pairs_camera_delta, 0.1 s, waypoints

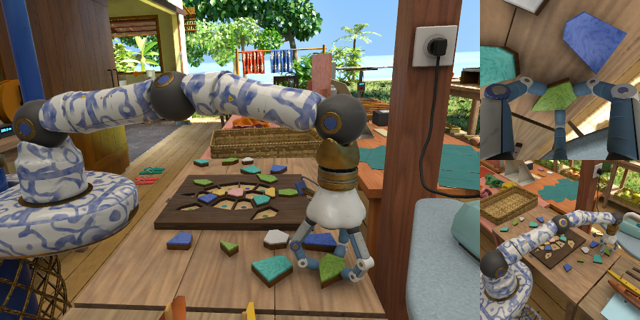R 156 182 561, 4 96 27, 100 -2 -5, 44, tips 0 -31 133, 26 15 132, -26 15 132. Base. Camera 348, -4 -96 -28

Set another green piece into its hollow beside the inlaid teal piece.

position x=-1 y=-32 z=+1 rotation rx=+0.2 ry=+0.3 rz=-0.1 grip=-15 thumb thumb_x=+0 thumb_y=+4 thumb_z=-1 index index_x=-5 index_y=-3 index_z=-2 middle middle_x=+5 middle_y=-3 middle_z=-2 | base forward=+0 left=+0 turn_left=+0.0
